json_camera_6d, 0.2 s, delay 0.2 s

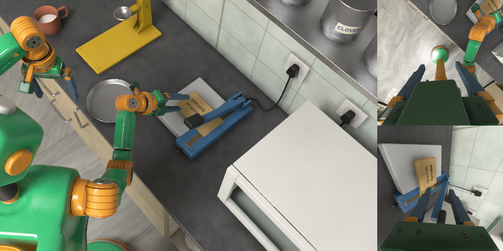R -24 -76 1291, 68 -5 73, 54 -65 -54, 46. L -333 -79 975, -4 47 88, 100 8 1, 80. Camera 1281, 4 -46 -88
{"right": {"position": [-0.024, -0.076, 1.291], "rotation": [-0.497, -0.762, 0.416, 0.536, -0.646, -0.544], "gripper": 0.046}, "left": {"position": [-0.333, -0.079, 0.975], "rotation": [0.063, -0.882, 0.467, 0.997, 0.076, 0.010], "gripper": 0.080}}

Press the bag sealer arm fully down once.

{"right": {"position": [0.003, -0.072, 1.202], "rotation": [-0.249, -0.859, 0.448, 0.501, -0.510, -0.699], "gripper": 0.046}, "left": {"position": [-0.333, -0.079, 0.975], "rotation": [0.063, -0.883, 0.465, 0.997, 0.076, 0.009], "gripper": 0.080}}
